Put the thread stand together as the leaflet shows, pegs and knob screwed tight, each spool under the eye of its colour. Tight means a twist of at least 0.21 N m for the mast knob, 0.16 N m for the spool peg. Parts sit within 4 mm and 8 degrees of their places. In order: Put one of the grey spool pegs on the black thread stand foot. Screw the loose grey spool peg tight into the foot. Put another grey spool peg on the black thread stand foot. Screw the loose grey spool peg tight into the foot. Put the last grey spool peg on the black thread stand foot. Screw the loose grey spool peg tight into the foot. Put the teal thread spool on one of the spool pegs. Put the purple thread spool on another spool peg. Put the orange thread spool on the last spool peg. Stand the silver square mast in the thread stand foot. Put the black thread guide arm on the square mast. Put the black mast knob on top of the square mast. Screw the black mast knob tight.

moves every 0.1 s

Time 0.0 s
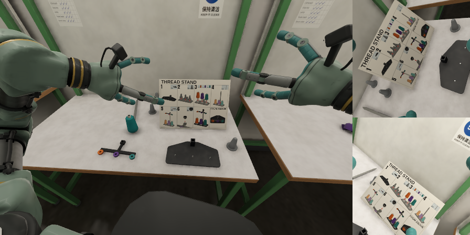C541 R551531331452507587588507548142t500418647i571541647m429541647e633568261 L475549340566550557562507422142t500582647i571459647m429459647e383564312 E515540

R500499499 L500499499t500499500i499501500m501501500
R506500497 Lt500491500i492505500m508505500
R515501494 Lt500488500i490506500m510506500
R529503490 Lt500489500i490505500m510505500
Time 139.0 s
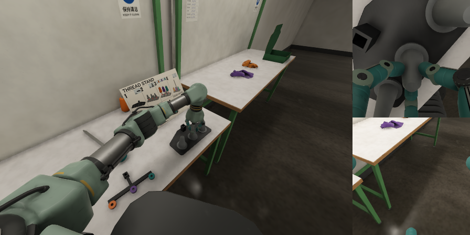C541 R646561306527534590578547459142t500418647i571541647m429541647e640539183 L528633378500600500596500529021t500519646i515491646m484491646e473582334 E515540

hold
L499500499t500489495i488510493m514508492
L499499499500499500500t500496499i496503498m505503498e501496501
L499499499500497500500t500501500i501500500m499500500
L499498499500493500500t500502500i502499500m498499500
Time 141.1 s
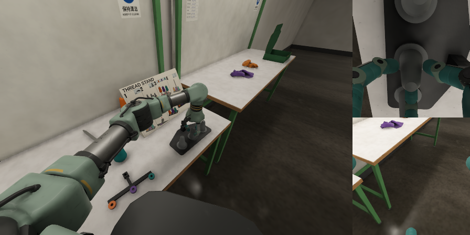C541 R642559304527534590578547458142t500418647i571541647m429541647e634537181 L524632377500600500401500512035t500525646i523487647m478487646e466572335 E515540

L499498499500423500500e502488501
L499498499500423500500
L498498499500423500500
L498498499500424500500
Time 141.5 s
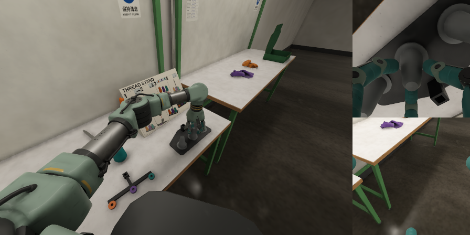C541 R642560304527534590578547458142t500418647i571541647m429541647e634537181 L524632377500600500423500436035t500525646i523487647m478487646e466569336 E515540

L498499499500424500500
L499499499500424500500
L499498499501423500500
L499499499500423500500
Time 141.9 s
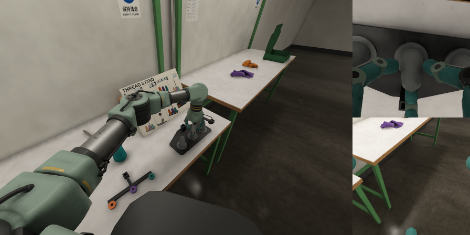C541 R642560304527534590578547458142t500418647i571541647m429541647e634537181 L524632377500600500494500400035t500525646i523487647m478487646e466566336 E515540

L499498499501423500500
L498498499500427500500e504487500
L498499499500446500500
L498498499
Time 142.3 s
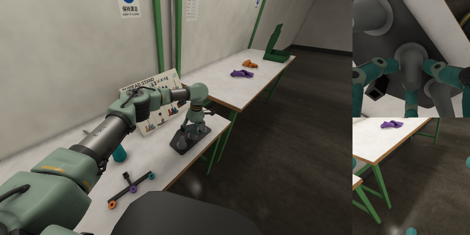C541 R642559304527534590578547458142t500418647i571541647m429541647e634537181 L524632377499600500561500421035t500525646i523487647m478487646e466562337 E515540

hold
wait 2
L499499499
Lt500497500i496502500m503502500
Lt500496500i495503500m504502500
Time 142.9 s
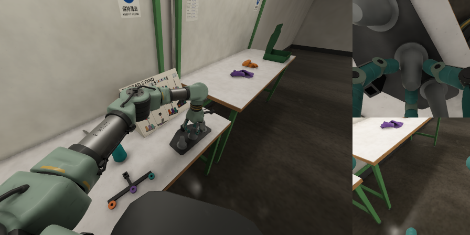C541 R642559304527534590578547458142t500418647i571541647m429541647e634537181 L524631377500600500566500425034t500525646i522487647m478488646e466561337 E515540

Lt500496500
Lt500496500i495503499m504502500
Lt500496501i495503500m504502501
Lt500498500i498501500m504502500
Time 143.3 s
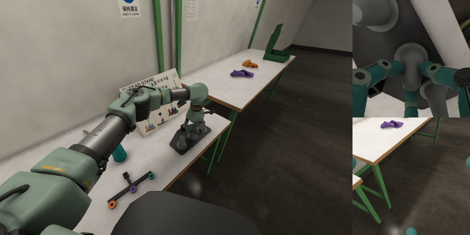C541 R642559304527534590578547458142t500418647i571541647m429541647e634537181 L524631377500600500566500425024t500520647i517490647m482490647e467561337 E515540

Lt500498499i496502498m503502498
Lt500492496i489507494m510506494
Lt500489495i486508492m513508493
hold
L499498499500503500500m512507494
L499499499500521500500
